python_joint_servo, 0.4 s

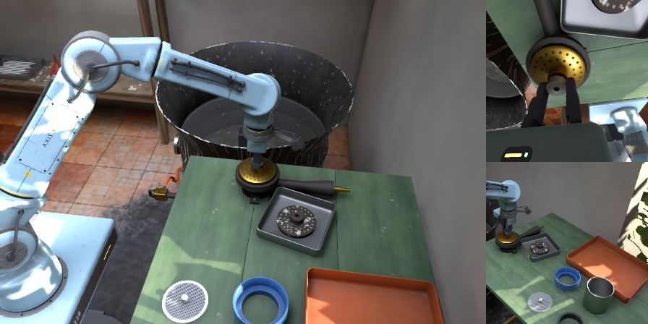R joints -48 37 -30 83 -3 77 172, 552 277 98, 0 0 -100, 2 -100 0, 28. Torso joints 476. Camera 613 -446 759, -10 74 -67, 99 13 0
arm.servo_j([-0.835, 0.645, -0.525, 1.446, -0.048, 1.350, 2.995])
arm.gripper.move(0.028)
torso.move(0.476)

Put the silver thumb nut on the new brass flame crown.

arm.servo_j([-0.839, 0.647, -0.528, 1.443, -0.056, 1.354, 3.000])
arm.gripper.move(0.043)
